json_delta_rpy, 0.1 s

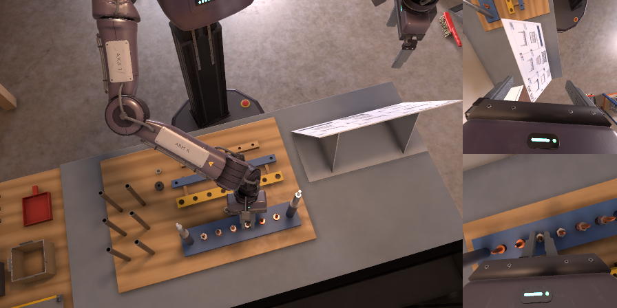R 605 -159 57, 39 -16 -91, -39 -92 0, 17. L 464 299 475, 0 0 -100, -86 50 0, 110. Base. Camera 831 -284 1216, -36 15 -92, 45 89 -3

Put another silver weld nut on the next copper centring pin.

{"right": {"grip": 0.29}}
